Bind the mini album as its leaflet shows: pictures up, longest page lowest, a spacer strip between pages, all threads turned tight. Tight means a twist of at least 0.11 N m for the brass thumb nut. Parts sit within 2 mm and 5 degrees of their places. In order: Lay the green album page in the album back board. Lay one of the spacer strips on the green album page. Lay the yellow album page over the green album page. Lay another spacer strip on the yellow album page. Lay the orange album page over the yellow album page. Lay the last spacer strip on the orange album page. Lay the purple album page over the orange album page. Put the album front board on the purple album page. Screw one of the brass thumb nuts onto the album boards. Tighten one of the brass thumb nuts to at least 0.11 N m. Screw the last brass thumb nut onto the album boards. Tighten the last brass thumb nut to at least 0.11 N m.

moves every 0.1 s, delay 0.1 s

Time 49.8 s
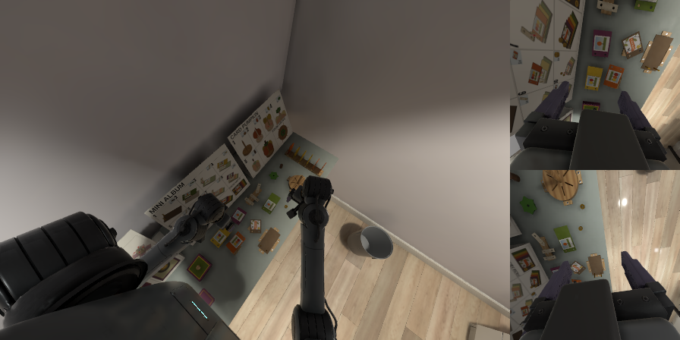C564 R545678294500600500579500438094e536645207 L466686282500600500579500438094e400641220

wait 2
Re505499500
Re509499501
hold
Re505499501
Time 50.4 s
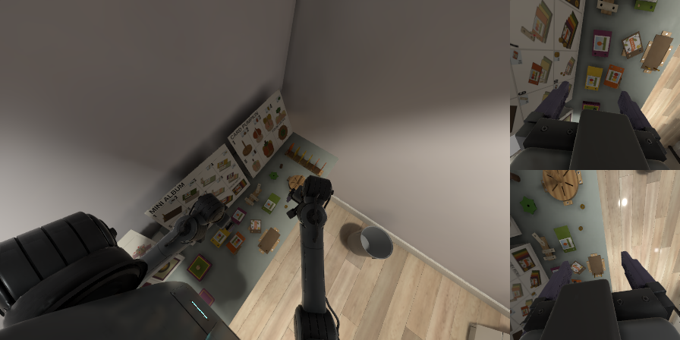C564 R545678294500600500578500438094e538645207 L466686282500600500579500438094e400641220

hold
hold
hold
B500499501
B502494504
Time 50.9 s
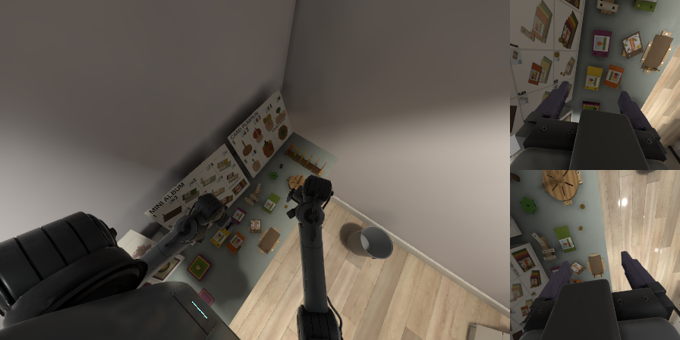C564 R545678294500600500579500438094e539645207 L465686282500600500579500438094e400641220

B506486508
B511477514
B515469520
B518462525
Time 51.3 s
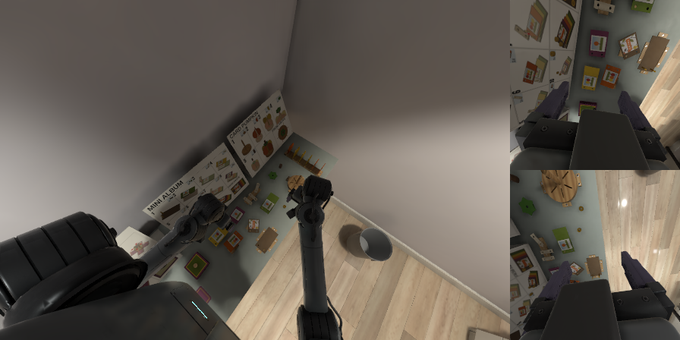C564 R543680296500600500579500439094e538647209 L463688283500600500579500439094e398644221

B520455528
B523449532
B525445535
B527442537
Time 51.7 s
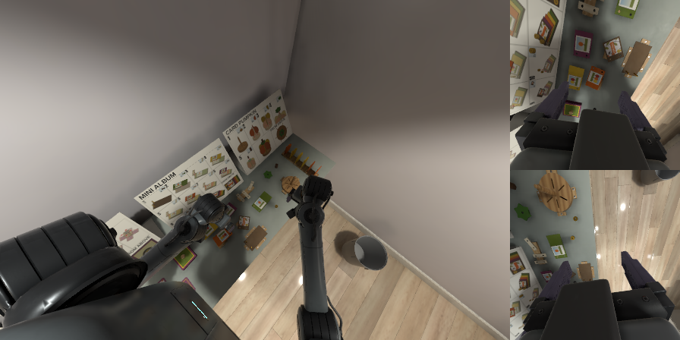C563 R549678298500600500580500439094e547645211 L469686284500600500580500439094e408642220

B529440538
B529439539
B529440539
B528441538
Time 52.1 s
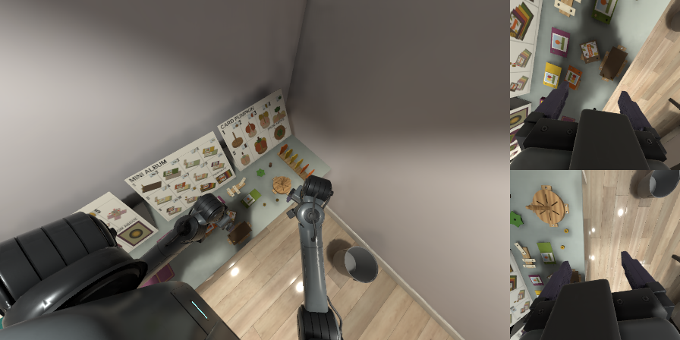C564 R545678293500600500578500438094e542645207 L465686281500600500578500438094e402642218

B527444536
B525447534
B522452531
B519459527
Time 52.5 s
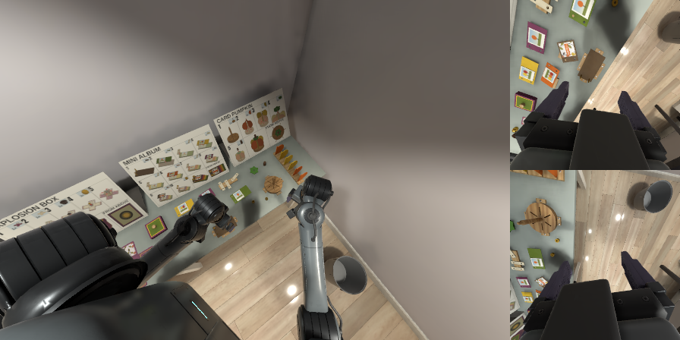C564 R545677294500600500579500439094e540645207 L466685281500600500579500439094e401641218

B515466522
B512473517
B508481512
B505489507
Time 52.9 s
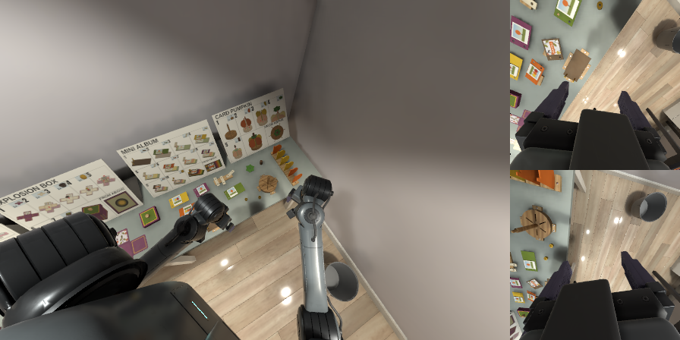C564 R547676291500600500579500438094e541643205 L467684279500600500579500438094e401640218

hold
hold
hold
hold
